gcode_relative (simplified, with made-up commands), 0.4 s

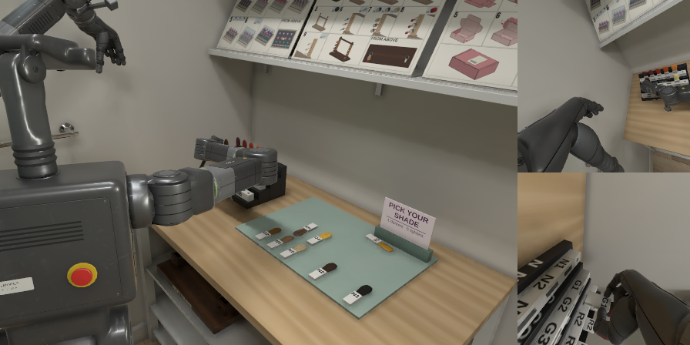R 681 -505 137, 37 -84 -41, 92 38 5, 10, tips 18 30 107, 17 65 107, 6 45 62, -10 42 56, -22 42 51. L 512 -123 508, 7 -4 -100, -86 50 -8, 96, tips 15 12 123, 21 -106 124, 4 -106 125, -13 -107 122, -28 -104 102. Base. Camera -660 -179 650, 87 -30 -39, -31 -95 3

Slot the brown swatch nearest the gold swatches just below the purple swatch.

T1 G91 G1 X23.8 Y-10.6 Z-9.0 A-2.2 B-0.8 C-0.3 S0.0
T2 G91 G1 X-0.4 Y-0.2 Z0.2
